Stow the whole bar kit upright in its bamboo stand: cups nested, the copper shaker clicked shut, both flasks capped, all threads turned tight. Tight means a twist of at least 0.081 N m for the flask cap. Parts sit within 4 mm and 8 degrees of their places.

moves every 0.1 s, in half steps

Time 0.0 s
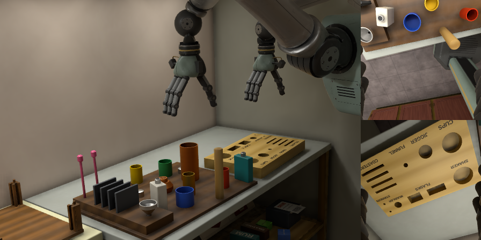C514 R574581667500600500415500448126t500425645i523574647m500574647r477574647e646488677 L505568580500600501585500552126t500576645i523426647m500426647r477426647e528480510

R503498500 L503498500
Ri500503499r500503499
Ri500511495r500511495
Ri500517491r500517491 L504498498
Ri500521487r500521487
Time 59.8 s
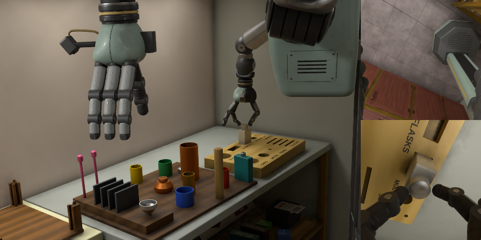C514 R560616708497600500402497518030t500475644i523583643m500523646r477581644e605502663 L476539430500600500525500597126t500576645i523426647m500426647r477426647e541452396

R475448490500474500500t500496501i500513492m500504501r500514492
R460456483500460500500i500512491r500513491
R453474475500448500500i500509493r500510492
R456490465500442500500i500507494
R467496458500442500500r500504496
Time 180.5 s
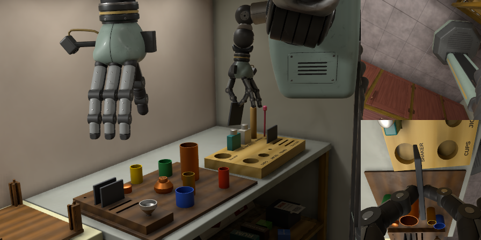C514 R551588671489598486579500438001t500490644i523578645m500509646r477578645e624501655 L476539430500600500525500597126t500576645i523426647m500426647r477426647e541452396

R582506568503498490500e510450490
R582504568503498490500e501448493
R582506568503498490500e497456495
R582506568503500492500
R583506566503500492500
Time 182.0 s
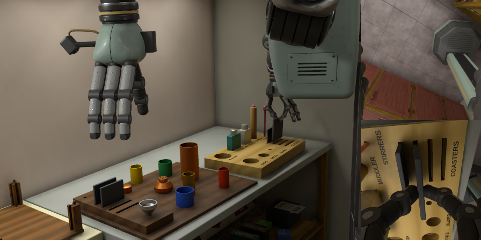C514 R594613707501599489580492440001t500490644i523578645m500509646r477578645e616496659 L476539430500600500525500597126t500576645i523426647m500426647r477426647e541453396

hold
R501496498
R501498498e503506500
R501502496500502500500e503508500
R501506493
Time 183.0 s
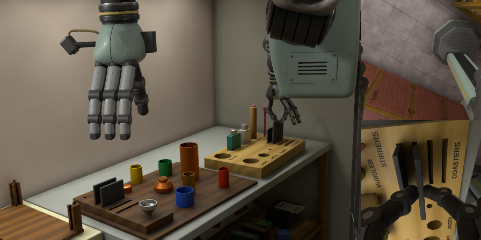C514 R594616707501599489579492440001t500490644i523578645m500509646r477578645e616498659 L476539430500600500525500597126t500576645i523426647m500426647r477426647e541452396

R504502501
R506502502
R506502502
R504502501
R503502500
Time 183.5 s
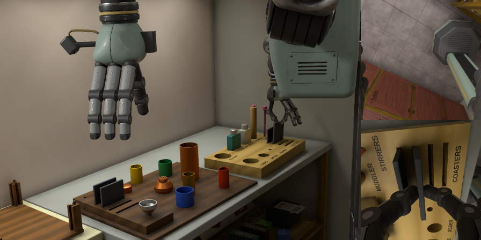C514 R595617708501599489579492440001t500490644i523578645m500509646r477578645e614499660 L476539430500600500525500597126t500576645i523426647m500426647r477426647e541452396

R502504497
R501506496
R499506494503500500500
R498506493505500497500
R498506493505500497500
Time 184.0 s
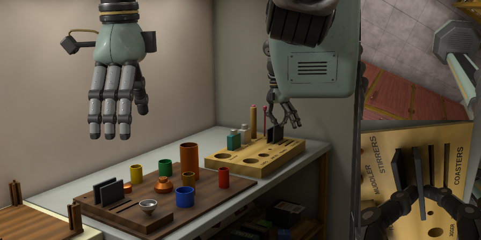C514 R594620707503600491579492440001t500490644i523578645m500509646r477578645e614499660 L476539430500600500525500597126t500576645i523426647m500426647r477426647e541452396

R496506492505500497500
R496506492504500498500
R498506493504500498500
R501506493504500498500
R501506496504500498500
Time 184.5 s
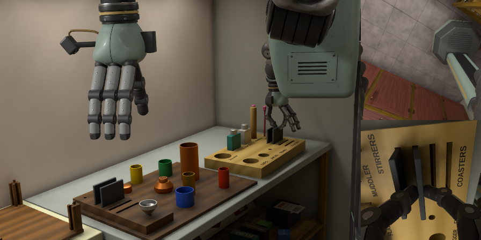C514 R593622706505600495579493439001t500490644i523578645m500509646r477578645e614499660 L476539430500600500525500597126t500576645i523426647m500426647r477426647e541452396

R501508496
hold
R501498498
R501498498
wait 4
Rm500480490
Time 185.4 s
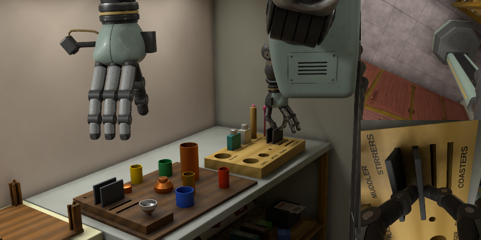C514 R593623706505600496579493439001t500490644i523578645m500509646r477578645e614499660 L476539430500600500525500597126t500576645i523426647m500426647r477426647e541452396

R502498497500502500500t500506497m500490496
Rt500499500m500499500
Rm500501500
R502498497t500499500
R502496497
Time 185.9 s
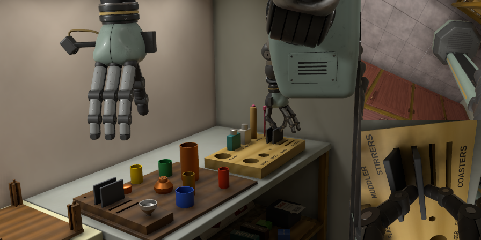C514 R593623706505600495579493439005t500488645i523578645m500511647r477578645e614499660 L476539430500600500525500597126t500576645i523426647m500426647r477426647e541452396

R502490497t500498500m500501500
R501476498t500496500m500504499
R497462498500498500500t500495499
R482446484t500497500i500507496r500507497
R463438466i500514492m500502500r500514492
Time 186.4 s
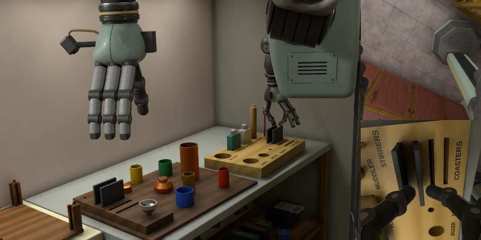C514 R592616705505600495579493439012t500484644i523579645m500514646r477579645e617496658 L476539430500600500525500597126t500576645i523426647m500426647r477426647e541452396

R444452448i500514492m500501501r500514492
R427476434i500513491r500513491
R418488430500502500500i500512491r500512491
R418490430i500510492r500510492e489516507
R421492429i500506495
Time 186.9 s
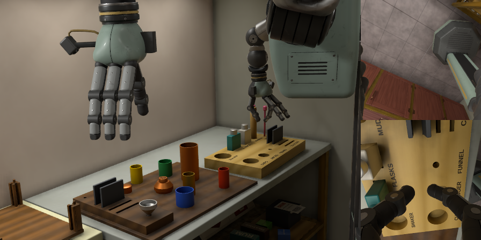C514 R572608688506600496579493439014t500483645i523599632m500515647r477599632e619495657 L476539430500600500525500597126t500576645i523426647m500426647r477426647e541452396

R421492429i500503497
R422490428i500502499
R419490428500502500500
R419492428
R419492428
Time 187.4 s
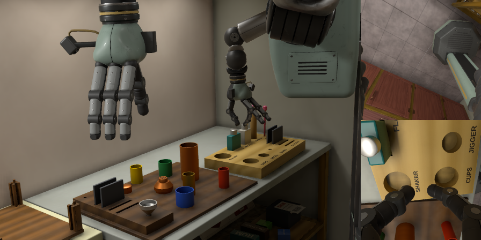C514 R549607668506600496578493438014t500483645i523603629m500515647r477602630e609500662 L476539430500600500525500597126t500576645i523426647m500426647r477426647e541452396

R421494429
R424494429
R424492429500502500500
R422492428
R421494429
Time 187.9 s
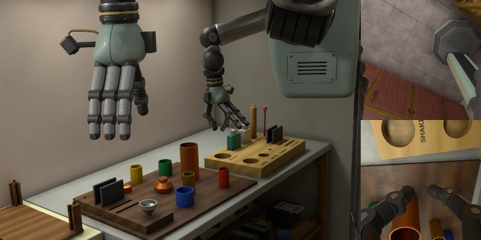C514 R527605649506600496577493437014t500483645i523603629m500515647r477602630e590510666 L476539430500600500525500597126t500576645i523426647m500426647r477426647e541452396

R419496428e403528500
R420498427500502500500e395518493
R421498429e395504488
R422500428e392496481
R422500428e390482474
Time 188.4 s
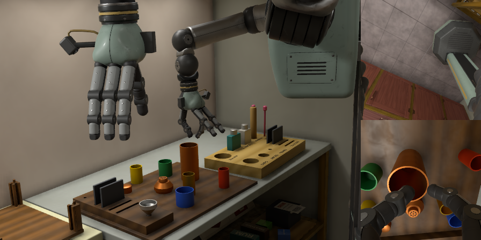C514 R504605630506600496577493436014t500483645i523603629m500515647r477602630e562513663 L476539430500600500525500597126t500576645i523426647m500426647r477426647e541452396

R423502426498502499500e389476466
R424504429e391472457
R422510428e393468448
R424512429e396466441
R424510432e407486437
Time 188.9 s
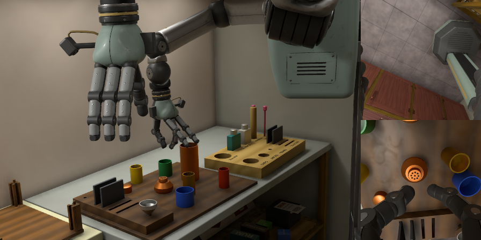C514 R482607610507600496576492436014t500483645i523603629m500515647r477602630e532505650 L476540430500600500525500597126t500576645i523426647m500426647r477426647e542453395

R421510429500502503500e414502432
R426516429
R425514427
R425514430500500500500
R425514430
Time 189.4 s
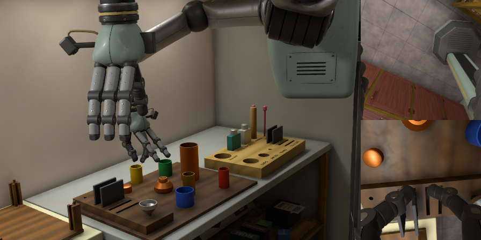C514 R460611590507600496575492435014t500483645i523603629m500515647r477602630e511508629 L476539430500600500525500597126t500576645i523426647m500426647r477426647e542453395

R425514433
R432516438499502502500
R449518452
R466516468
R486510486
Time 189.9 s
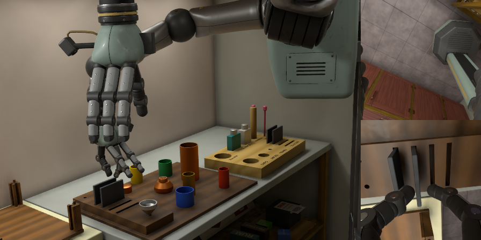C514 R443616575507600495575492434014t500483645i523603629m500515647r477602630e500513606 L476540429500600500525500597126t500576645i523426647m500426647r477426647e542453395

hold
hold
hold
hold
hold
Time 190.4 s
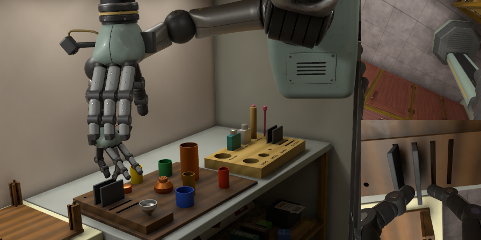C514 R443617575506600495575492434014t500483645i523603629m500515647r477602630e500514605 L476539430500600500525500597126t500576645i523426647m500426647r477426647e542453395

R503514502
R503530505502500501500
R503534505
R502528504
R502516501
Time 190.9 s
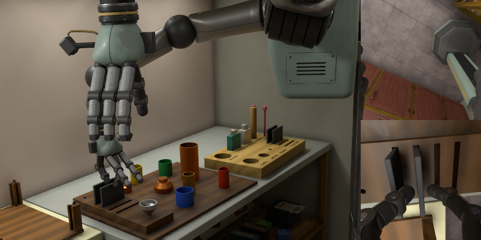C514 R442623575506600496575493434014t500483645i523603629m500515647r477602630e500518603 L476540430500600500525500597126t500576645i523426647m500426647r477426647e542453395

hold
hold
hold
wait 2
R505498504
hold
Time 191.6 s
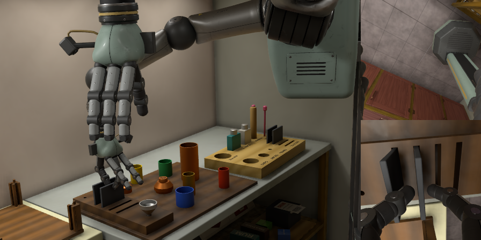C514 R442624575506600496575493434014t500483645i523603629m500515647r477602630e500518603 L476540430500600500525500597126t500576645i523426647m500426647r477426647e542453395

hold
hold
Rt500503500m500496500
Rt500504500m500494500
Rt500504500
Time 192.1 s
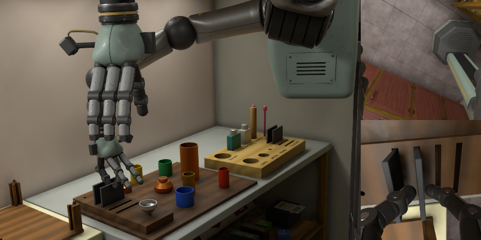C514 R442624575506600496575493434008t500486645i523603629m500512647r477602630e500518603 L476540430500600500525500597126t500576645i523426647m500426647r477426647e542453395

Rt500504500m500494499
Rt500504500m500494499
Rt500501500m500498499
Rt500505498i500499501m500490496r500498502
Rt500510495i500495504m500482491r500494505
Rt500514493i500493506m500478488
Rr500494505
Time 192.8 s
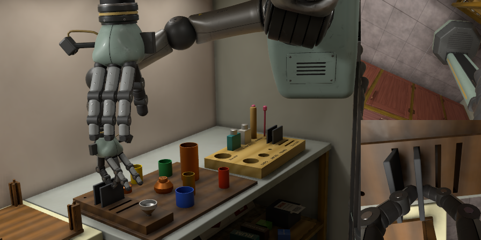C514 R442624575506600496575493434002t500489644i523599633m500508646r477598633e500518603 L476540430500600500525500597126t500576645i523426647m500426647r477426647e542453395

Rt500514494i500494505m500479489r500494505
Ri500494505r500493505
Ri500494505r500493505
hold
Ri500497502r500495503
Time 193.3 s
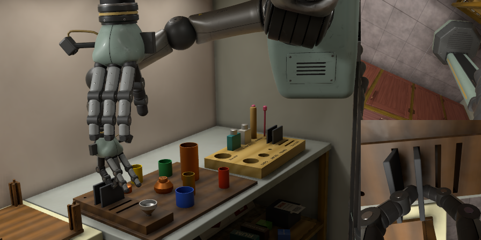C514 R443624575506600496575493434001t500489644i523590639m500508646r477589640e500518603 L476540430500600500525500597126t500576645i523426647m500426647r477426647e542453395

R503486502
R503464502
R505438504r500497501
R509414507e504444527
R527412524t500514493r500497502
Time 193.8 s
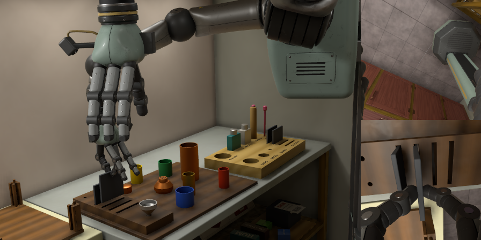C514 R443612576506600496575493434001t500489644i523587641m500508646r477584642e500510608 L476540430500600500525500597126t500576645i523426647m500426647r477426647e542453395

R552430547499498502500r500495502e532444579 Le494500501
R573446566498498503500e551446599
R580456573498500506500r500498501e564458602
R580462573497500508500r500498501e572472596
R581464572497498508500
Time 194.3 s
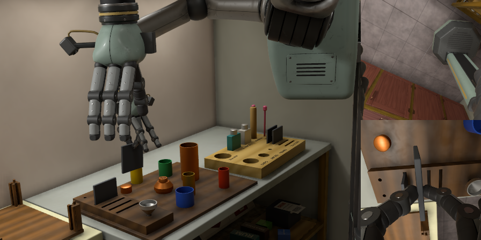C514 R461598592501600495576496435001t500489644i523587641m500508646r477580644e516498635 L476539430500600500525500597126t500576645i523426647m500426647r477426647e542453395

R578464569495498509500
R581466569495498509500
R579464571497498510500
R581466572497500510500
R582472570496500512500
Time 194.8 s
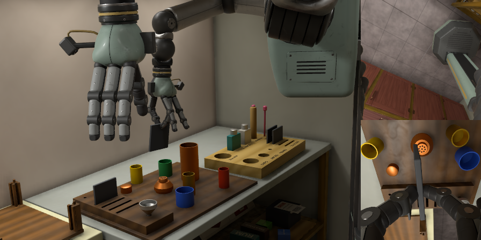C514 R482588611491599491577501436001t500489644i523587641m500508646r477578645e546495658 L476539430500600500525500597126t500576645i523426647m500426647r477426647e542452395

R584480572496498512500
R584488572495498509500
R584492572497498508500
R583496569498498506500
R585498570499498504500
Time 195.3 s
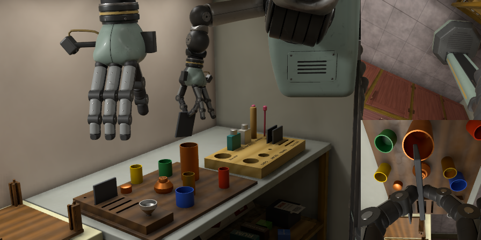C514 R504585631482597487577506437001t500489644i523587641m500508646r477578645e585501666 L476539430500600500525500597126t500576645i523426647m500426647r477426647e541452395

R585500570
R586500568499500502500e608536476
R586502568e595530476
R586502566500498497500e578512475
R586502566502498494500e564490477
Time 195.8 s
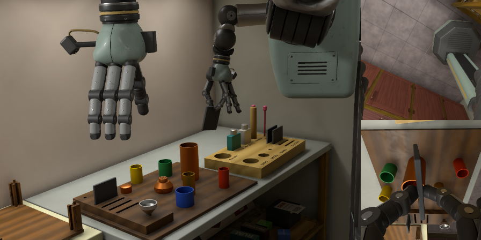C514 R528586650481597486578506438001t500489644i523587641m500508646r477578645e613509660 L476539430499600500525500597126t500576645i523426647m500426647r477426647e541453395

R587504567502498494500e560478476
R586504566502498491500e547464476
R585504563502500491500e537456479
R585504563503500490500e532450482
R587504564503500490500e524448483
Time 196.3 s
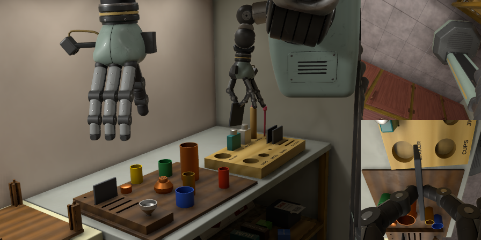C514 R552587669489599487579501439001t500489644i523587641m500508646r477578645e626499654 L476539430500600500525500597126t500576645i523426647m500426647r477426647e541453395

R585504563502498491500e511444486
R585504563502498491500e504442488
R587506561505500491500e503458490
R588506562505500491500e503478492
R590506561503498492500
